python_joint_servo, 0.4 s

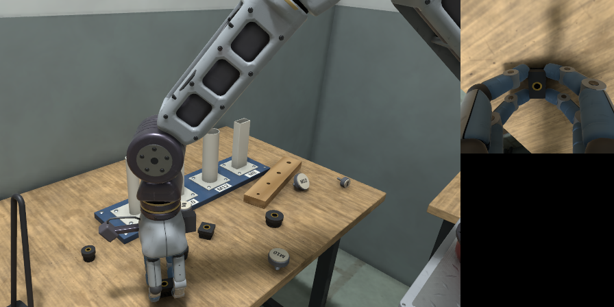R joints -46 44 99 0 37 74, 705 412 784, 0 -1 -100, 88 -48 0, 17, tips 18 -16 146, 18 16 146, -18 16 146, -18 -17 146. Torso joints 357. Base. Camera 318 695 1261, 60 -67 -44, -72 -69 6
arm.servo_j([-0.795, 0.770, 1.735, -0.004, 0.644, 1.297])
arm.gripper.move(0.017)
arm.move_thumb(0.018, -0.016, 0.146)
arm.move_index(0.018, 0.016, 0.146)
arm.move_middle(-0.018, 0.016, 0.146)
arm.move_ring(-0.018, -0.017, 0.146)
torso.move(0.357)
base.move(0.000, 0.000, 0.000)

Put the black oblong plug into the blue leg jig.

arm.servo_j([-0.740, 0.622, 1.870, -0.005, 0.536, 1.202])
arm.gripper.move(0.002)
arm.move_thumb(0.018, -0.003, 0.141)
arm.move_index(0.018, -0.003, 0.138)
arm.move_middle(-0.018, -0.004, 0.138)
arm.move_ring(-0.018, 0.003, 0.138)
